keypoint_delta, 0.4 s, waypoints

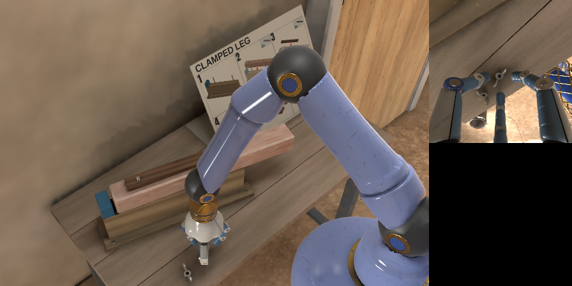R -33 1109 616, 0 100 -1, 85 0 -52, 43, tips 0 -29 146, 26 15 147, -25 15 147. Base. Camera 1153, -1 76 65, 100 1 0

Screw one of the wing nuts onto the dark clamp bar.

R498531500503501498496501504t500500500i500500500m500500500
